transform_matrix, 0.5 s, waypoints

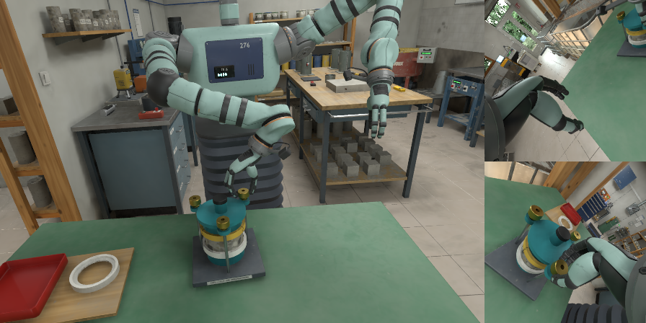R 424 -48 177, 0 0 -100, -1 -100 0, 27, tips 14 19 104, 19 58 105, 5 58 105. L 415 308 304, 0 0 -100, -94 33 0, 55, tips 13 -5 105, 20 -73 106, 5 -73 105. Base. Camera 1092 -128 574, -90 11 -42, 15 99 -7
right matrix: 1.000 -0.011 -0.002 0.424 -0.011 -1.000 -0.001 -0.048 -0.002 0.001 -1.000 0.177; gripper: 0.027; thumb: 0.014 0.019 0.104; index: 0.019 0.058 0.105; middle: 0.005 0.058 0.105
left matrix: -0.332 -0.943 -0.001 0.415 -0.943 0.332 0.001 0.308 -0.001 0.001 -1.000 0.304; gripper: 0.055; thumb: 0.013 -0.005 0.105; index: 0.020 -0.073 0.106; middle: 0.005 -0.073 0.105
base: 0.000 0.000 0.000

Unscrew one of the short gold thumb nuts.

right matrix: 0.380 -0.925 0.007 0.426 -0.925 -0.380 -0.006 -0.048 0.008 -0.004 -1.000 0.178; gripper: 0.030; thumb: 0.014 0.018 0.104; index: 0.020 0.060 0.105; middle: 0.005 0.060 0.105
left matrix: -0.333 -0.943 -0.001 0.416 -0.943 0.333 0.000 0.308 0.001 0.001 -1.000 0.303; gripper: 0.056; index: 0.020 -0.074 0.106
